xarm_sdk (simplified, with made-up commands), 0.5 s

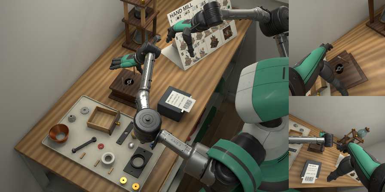R 483 -15 1206, 0 0 -100, 100 0 0, 96, tips 15 -12 123, 21 106 124, 4 106 125, -13 107 122, -28 104 102. L 683 66 971, 1 0 -100, -94 -33 -1, 96, tips 15 36 106, 21 -130 107, 4 -130 108, -13 -131 104, -31 -124 85. Base. Camera -62 689 2004, 46 -43 -78, -69 -72 -1
right.set_servo_cartesian([483.0, -15.3, 1206.1, -179.9, 0.0, 90.0])
right.set_gripper_position(850)
right.move_thumb(14.9, -12.0, 123.1)
right.move_index(21.1, 105.6, 124.2)
right.move_middle(3.9, 106.3, 125.3)
right.move_ring(-12.6, 106.7, 121.6)
right.move_little(-28.2, 104.3, 102.2)
left.set_servo_cartesian([683.3, 66.1, 971.0, -179.5, -0.1, -70.6])
left.set_gripper_position(850)
left.move_thumb(15.4, 36.3, 106.3)
left.move_index(21.0, -129.7, 106.7)
left.move_middle(3.9, -130.5, 108.3)
left.move_ring(-12.7, -130.9, 104.4)
left.move_little(-30.5, -123.7, 85.2)
base.move(0.0, 0.0, 0.0)

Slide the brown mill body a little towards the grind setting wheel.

left.set_servo_cartesian([682.6, 67.5, 957.3, -179.8, -0.2, -70.5])
left.move_thumb(15.3, 36.5, 106.1)
left.move_index(20.9, -129.6, 107.2)
left.move_middle(3.9, -129.9, 108.3)
left.move_ring(-12.6, -130.9, 104.4)
left.move_little(-31.0, -124.8, 83.5)
